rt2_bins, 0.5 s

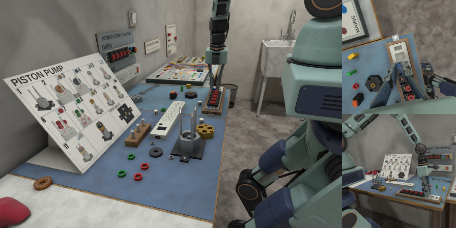R 357 -377 45, 2 -12 -99, -99 -12 0, 14. Base. Camera 158 589 368, 37 -82 -44, -92 -40 -3

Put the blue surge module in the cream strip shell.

0 128 128 128 128 128 128 200 128 128 128
